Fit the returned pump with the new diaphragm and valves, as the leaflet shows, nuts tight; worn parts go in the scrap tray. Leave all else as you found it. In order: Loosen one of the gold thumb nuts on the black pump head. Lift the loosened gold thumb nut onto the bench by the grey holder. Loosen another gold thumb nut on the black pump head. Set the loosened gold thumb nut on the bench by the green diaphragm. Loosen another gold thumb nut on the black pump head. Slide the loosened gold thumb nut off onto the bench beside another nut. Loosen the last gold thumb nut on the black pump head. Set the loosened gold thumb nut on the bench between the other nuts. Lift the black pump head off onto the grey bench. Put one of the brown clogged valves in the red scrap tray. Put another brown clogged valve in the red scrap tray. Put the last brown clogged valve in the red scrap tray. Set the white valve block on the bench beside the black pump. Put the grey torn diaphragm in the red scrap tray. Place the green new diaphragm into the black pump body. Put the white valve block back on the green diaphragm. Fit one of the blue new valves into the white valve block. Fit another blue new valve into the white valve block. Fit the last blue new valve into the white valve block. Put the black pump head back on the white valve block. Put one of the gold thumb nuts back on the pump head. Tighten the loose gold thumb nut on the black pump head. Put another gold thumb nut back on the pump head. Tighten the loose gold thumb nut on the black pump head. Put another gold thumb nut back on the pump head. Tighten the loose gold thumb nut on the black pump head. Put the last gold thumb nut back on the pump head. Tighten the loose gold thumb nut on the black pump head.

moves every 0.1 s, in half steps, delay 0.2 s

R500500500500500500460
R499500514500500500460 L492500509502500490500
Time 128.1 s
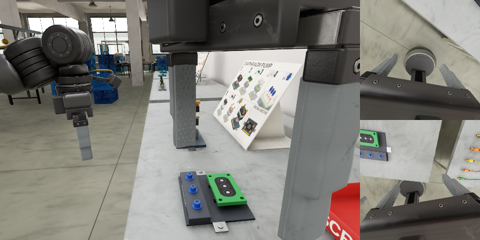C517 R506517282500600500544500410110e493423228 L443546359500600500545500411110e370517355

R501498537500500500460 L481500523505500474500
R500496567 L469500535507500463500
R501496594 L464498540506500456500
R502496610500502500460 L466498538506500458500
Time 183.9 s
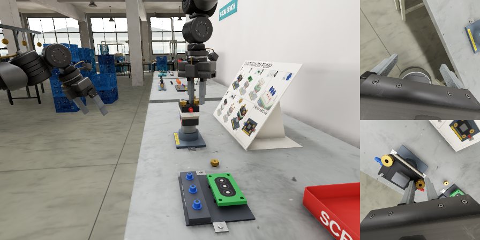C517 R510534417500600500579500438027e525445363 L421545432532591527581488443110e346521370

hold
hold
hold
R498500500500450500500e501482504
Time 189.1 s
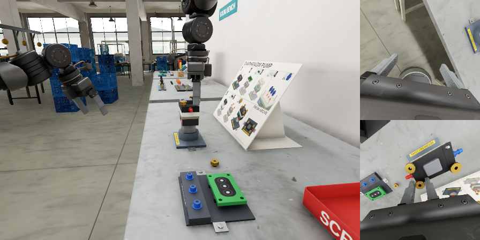C517 R510534417500600500525500597026e525443363 L421545432532591527581488443110e347521370

hold
hold
R500500500500500500500
hold
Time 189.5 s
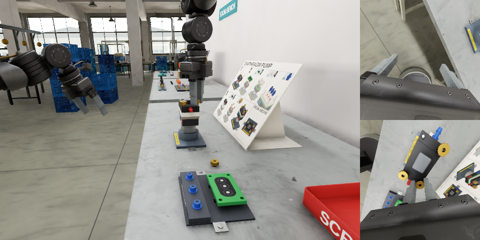C517 R510534417501600500565499576020e525443363 L421545432532591527581488443110e347521370

hold
R500500500500452500500
R500500500500406500500
R500498500500382500500
R500498500500380500500e495466513
R500498500500380500500
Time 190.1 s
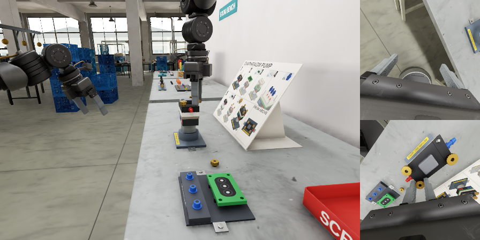C517 R510534417500600500528499596020e525441364 L421545432532591527581488443110e347521370

R500498500500380500500
R500498502500378500500
R500496502500378500500
R500496502500382498500
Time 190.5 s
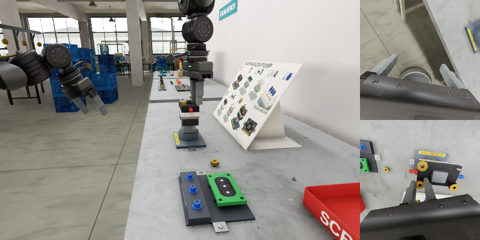C517 R510534417500600500446500584020e524435365 L421545432532591527581488443110e346520370

R500496502500382498500
R500496502500380500500
R500496502500378500500e492482509
R500494502500380500500e498494502
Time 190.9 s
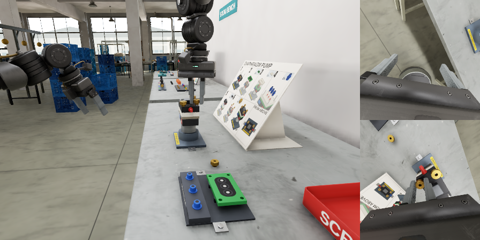C517 R510534417500600500401500516020e523430368 L421545432532591527581488443110e346520370

R500494502500380500500e502498500
R500498500502380500500 Le502504500
R500498500500380500500e500498502
R500496500500380500500e504506499
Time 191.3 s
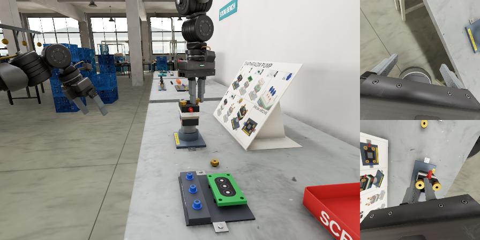C517 R510534417500600500423500436020e522427369 L421545432532591528581488443110e347522370

R499504496500388500500
R500498500500426500500
R500498500
hold
